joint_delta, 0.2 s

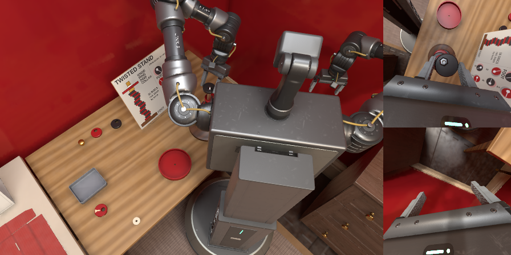R joints 99 44 -114 104 -72 2 150, 505 -329 187, 0 0 -100, 0 100 0, 110. L joints 121 21 -120 128 -66 35 161, 344 212 307, -35 19 -91, 48 88 0, 54. Torso joints 745. Base. Camera -400 162 1210, 50 9 -86, 16 -99 -1

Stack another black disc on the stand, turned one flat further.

L494499498500501494501490 B500500500
